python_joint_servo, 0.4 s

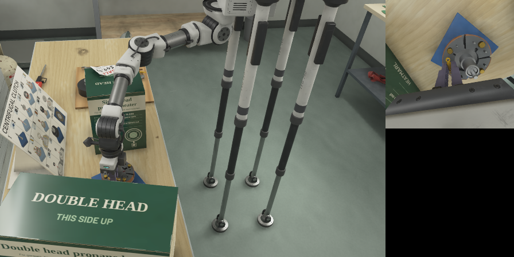R joints -24 90 -107 56 -80 76 93, 661 512 95, 0 0 -100, -24 -97 0, 9. Torso joints 677. Base. Camera 556 1378 1035, -14 -76 -64, -99 13 6
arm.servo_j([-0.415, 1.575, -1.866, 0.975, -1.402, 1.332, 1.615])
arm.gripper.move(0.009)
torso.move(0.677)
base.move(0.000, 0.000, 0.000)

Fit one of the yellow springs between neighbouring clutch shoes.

arm.servo_j([-0.417, 1.565, -1.870, 0.968, -1.406, 1.325, 1.613])
arm.gripper.move(0.024)
